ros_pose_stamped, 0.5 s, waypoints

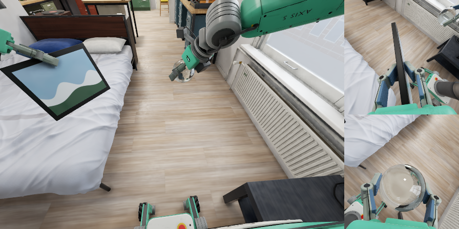R 552 -97 230, 49 29 -82, 49 -87 -1, 86. L 541 317 304, 38 -59 -71, -61 -74 29, 13. Base. Camera 123 -10 483, 66 -7 -75, -11 -99 0
right_pose: {position: {x: 0.5522, y: -0.0974, z: 0.2298}, orientation: {x: -0.923, y: -0.242, z: -0.288, w: 0.080}}
right_gripper: {position: 0.0856}
left_pose: {position: {x: 0.5409, y: 0.3166, z: 0.3042}, orientation: {x: 0.888, y: -0.262, z: 0.286, w: 0.248}}
left_gripper: {position: 0.0128}
base: {forward: 0.0000, left: 0.0000, turn_left: 0.000}

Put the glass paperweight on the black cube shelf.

right_pose: {position: {x: 0.5512, y: -0.0972, z: 0.2318}, orientation: {x: -0.923, y: -0.242, z: -0.289, w: 0.079}}
right_gripper: {position: 0.0758}
left_pose: {position: {x: 0.5399, y: 0.3172, z: 0.3054}, orientation: {x: 0.887, y: -0.261, z: 0.287, w: 0.249}}
left_gripper: {position: 0.0006}
base: {forward: 0.0085, left: -0.0159, turn_left: -0.063}
